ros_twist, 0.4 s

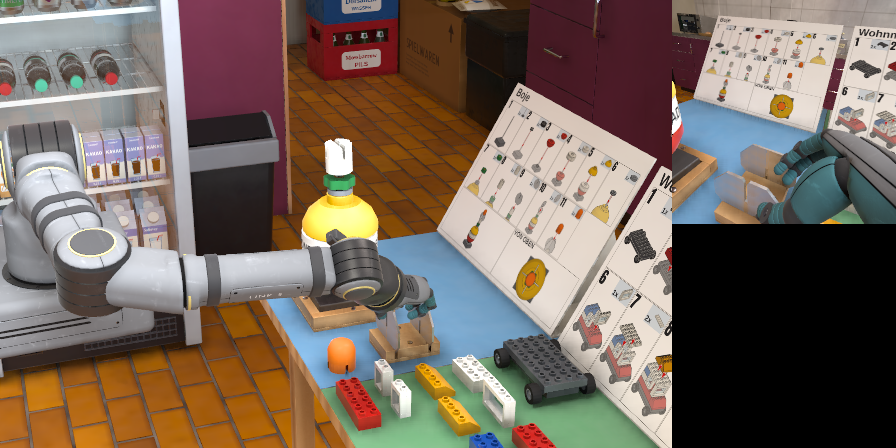R 496 -206 83, 2 61 -79, 100 -4 0, 30, tips 13 18 105, 18 62 106, 4 60 105. Base. Camera -53 -1454 805, 32 86 -40, 94 -35 -1

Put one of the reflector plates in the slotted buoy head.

twist: {linear: {x: 0.001, y: 0.025, z: -0.032}, angular: {x: 0.00, y: 0.00, z: 0.00}}
gripper: {position: 0.014}
thumb: {thumb_x: 0.000, thumb_y: 0.013, thumb_z: -0.002}
index: {index_x: -0.001, index_y: -0.014, index_z: -0.002}
middle: {middle_x: -0.002, middle_y: -0.006, middle_z: 0.000}
cmd_vel: {linear: {x: 0.000, y: 0.000}, angular: {z: 0.000}}
